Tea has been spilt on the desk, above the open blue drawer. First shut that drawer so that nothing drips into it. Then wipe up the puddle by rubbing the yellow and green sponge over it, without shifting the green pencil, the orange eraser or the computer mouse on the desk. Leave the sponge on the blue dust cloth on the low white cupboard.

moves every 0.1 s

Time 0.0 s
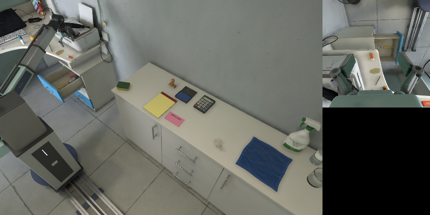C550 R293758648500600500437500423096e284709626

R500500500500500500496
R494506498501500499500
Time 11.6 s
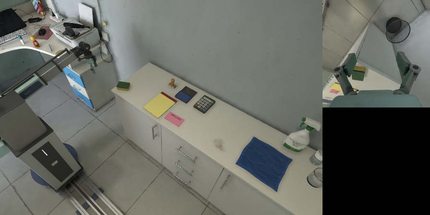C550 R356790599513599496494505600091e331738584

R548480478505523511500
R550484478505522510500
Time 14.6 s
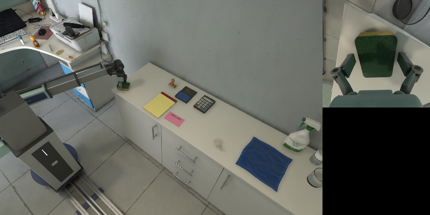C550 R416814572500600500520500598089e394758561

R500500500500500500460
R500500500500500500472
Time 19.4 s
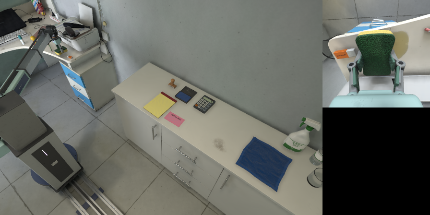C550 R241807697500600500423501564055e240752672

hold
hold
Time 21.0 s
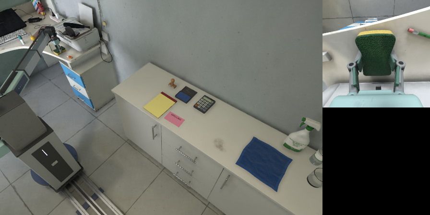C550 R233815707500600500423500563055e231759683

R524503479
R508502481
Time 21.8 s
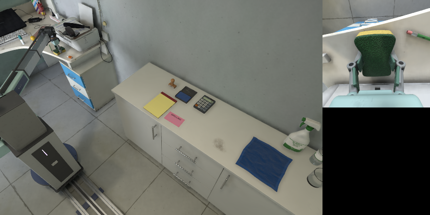C550 R231816708500600500423501563055e230760683

R526502488
R528502481
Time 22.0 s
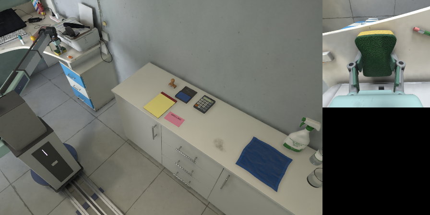C550 R235816706500600500422500563055e233760682

R523502483
hold
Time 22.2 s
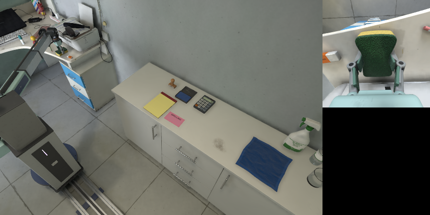C550 R238816703500600500423500563055e237760679

hold
hold
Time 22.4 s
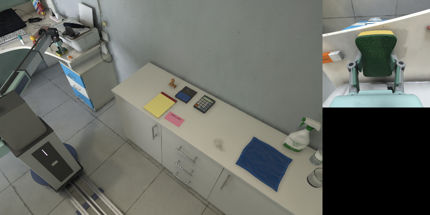C550 R239816703500600500423500563055e238760678

hold
hold
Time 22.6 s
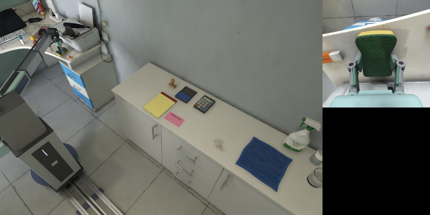C550 R239816703500600500423500563055e238760678

R497502504
R490502513
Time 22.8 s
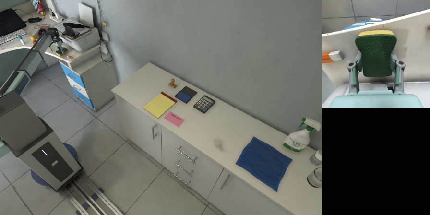C550 R239816703500600500423500563055e238760678

R483502521
R477502528
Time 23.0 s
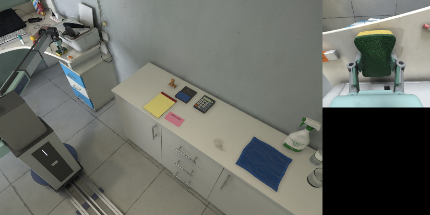C550 R237816706500600500423500563055e236760680

R476503531500501500500
R477503531
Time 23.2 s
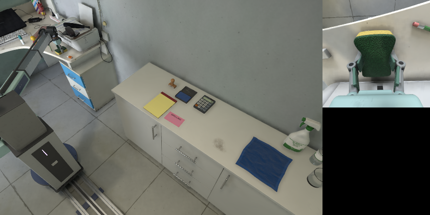C550 R233816710500600500423501564055e233760685

R484503529
R494502525
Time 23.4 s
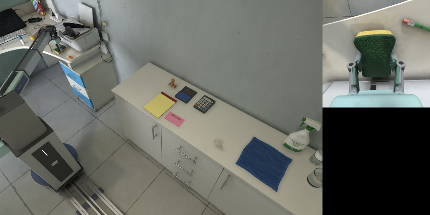C550 R231816715501600499423501564055e230760689

R506502515
R515502500
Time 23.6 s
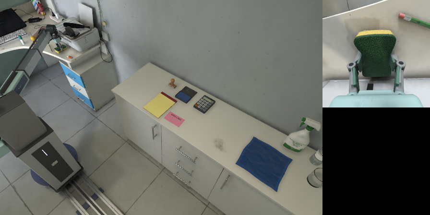C550 R231816717500600499423501564056e230760692

R520503487
R524502477
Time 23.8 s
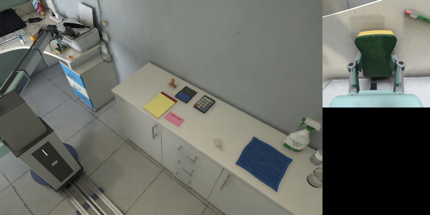C550 R235816715500600500423500564056e233760691

R523502473
R521502474
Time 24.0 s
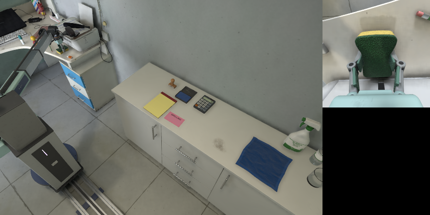C550 R238816711500600500423500564056e236760687

R516502480
R510502487
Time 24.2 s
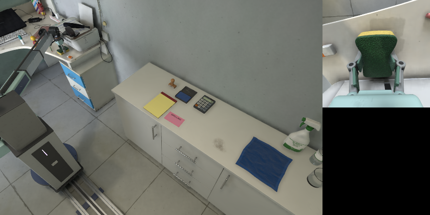C550 R241816708500600500423500564056e239760683

hold
hold
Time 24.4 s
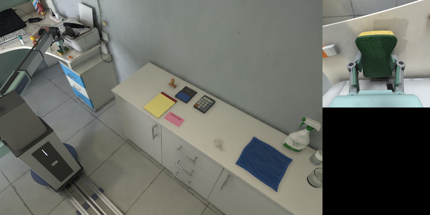C550 R241816707500600500423500564056e240760682

hold
hold
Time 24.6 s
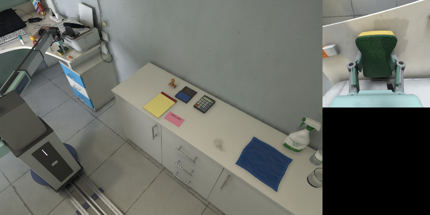C550 R241816707500600500423500564056e240760682

R502488496
R504472492
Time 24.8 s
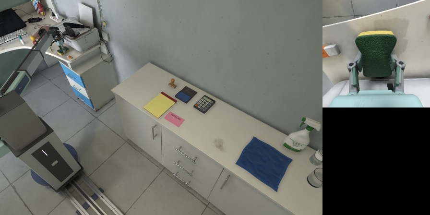C550 R241816707500600500423500564055e240760682

R510454485
R516444479
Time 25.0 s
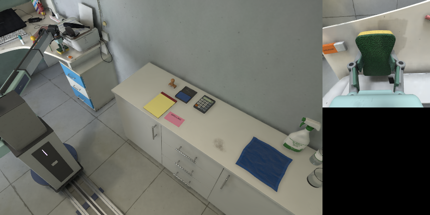C550 R243808704500600500423500564055e241754680

R528445471
R539453464
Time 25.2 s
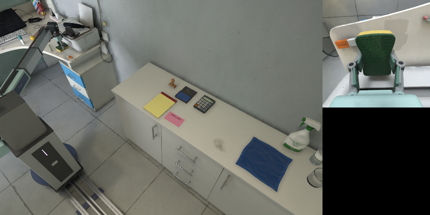C550 R247799700500600500423500564055e244746676

R550465459
R555475456
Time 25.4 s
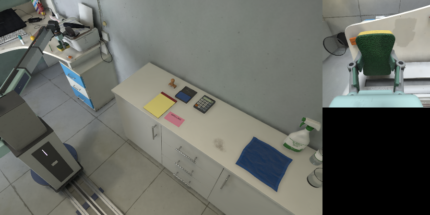C550 R255793694500600500423500564055e250741671

R559483455
R560486454
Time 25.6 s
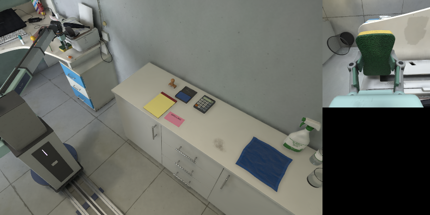C550 R262791688500600500423500564055e258738664

R561487454
R562488454
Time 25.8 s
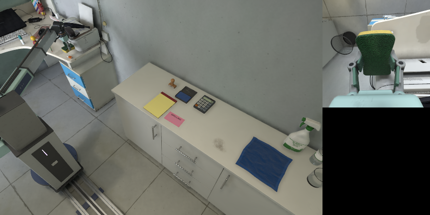C550 R274789680500600500423500564055e266736657

R563489456
R563490457
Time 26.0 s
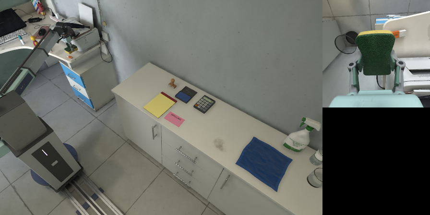C550 R281788674500600500423500564055e274735651

R564491457
R564492458
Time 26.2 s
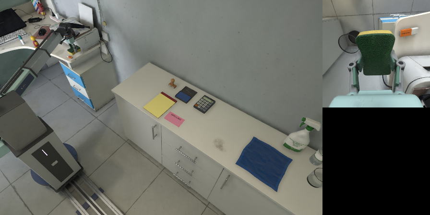C550 R293786666500600500423500564055e283733644

R565494458
R566495460
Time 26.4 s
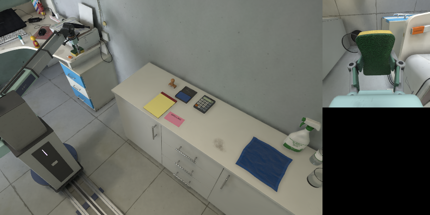C550 R303785660500600500423500564055e292733638

R566496461
R567497461
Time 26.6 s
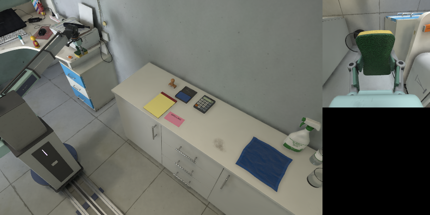C550 R313784654500600500423500564055e301732633

R568498462
R568499462
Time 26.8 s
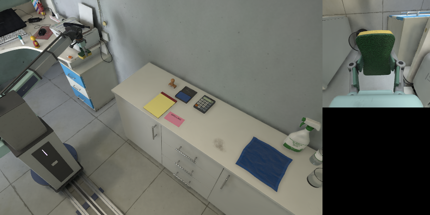C550 R321784649500600500423500564055e310732628

R568499463
R568499464
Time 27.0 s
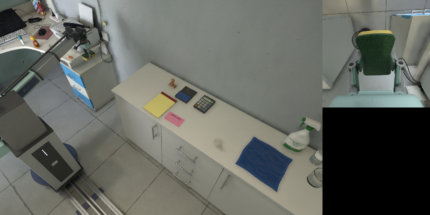C550 R332784644500600500423500564055e319732623

R568499464499499499500
R569500464
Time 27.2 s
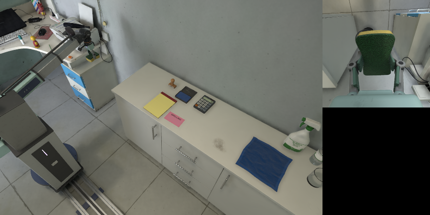C550 R345783637500600500423500564055e328731618

R569500463
R568500463
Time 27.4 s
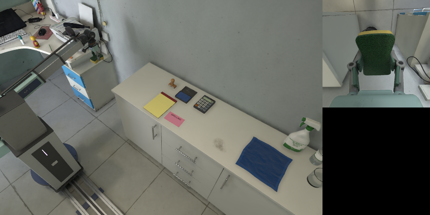C550 R356784631500600499423501563055e338731614

R565500465500500500500
R559500468
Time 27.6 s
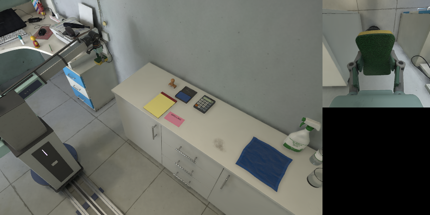C550 R363783627500600499422501563055e347731609

R548500474
R536500480
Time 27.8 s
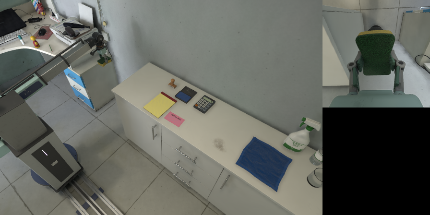C550 R373784622500600500423500563055e355731605

R522499488
hold
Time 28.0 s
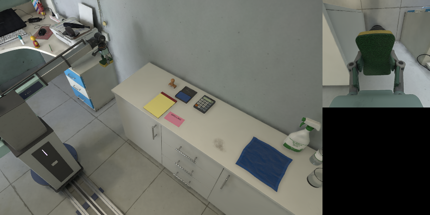C550 R377783620500600500423500563055e359731603

R505500498
hold
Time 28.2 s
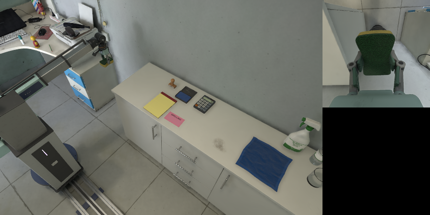C550 R377783619500600499423501563055e360731603

hold
R500500500
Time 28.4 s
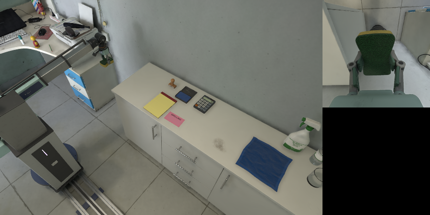C550 R378783619500600499423501563055e360731603

hold
B498500500
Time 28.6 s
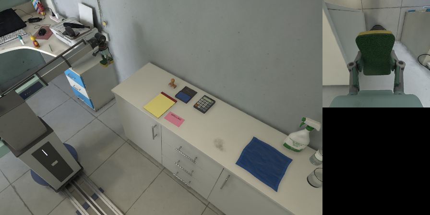C550 R378783619500600499423501563055e360731603

B495500500
B491500500
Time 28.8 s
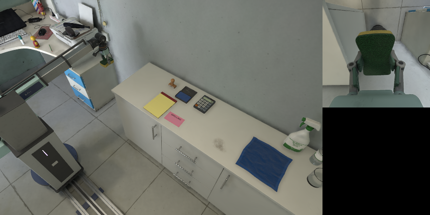C550 R379783619500600499423501563055e360731602

B487500500
B483500500
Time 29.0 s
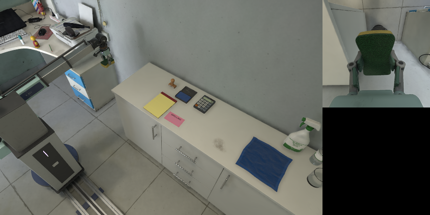C550 R381783617500600499423501563055e362731601

B479500500
B475500500
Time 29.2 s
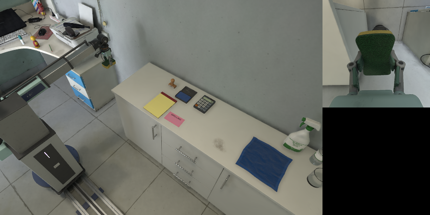C550 R384783614500600499423501563055e365731598

B471500500
B468500500
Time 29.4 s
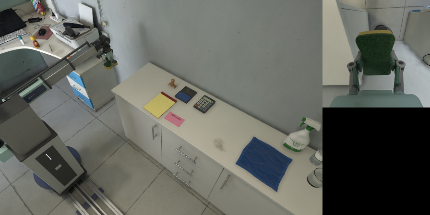C550 R389783610500600499423501563055e370731595

B465500500
B461500500
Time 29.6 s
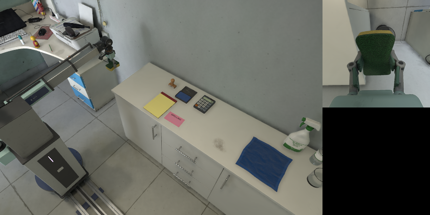C550 R395783606500600499423501563055e375731590

B457500500
B454500500
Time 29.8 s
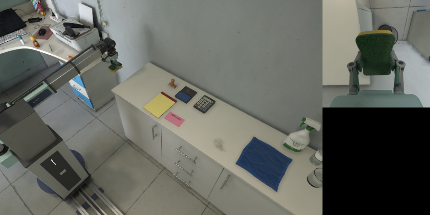C550 R402783600500600499423501563055e382731585

B451500500
B448500500
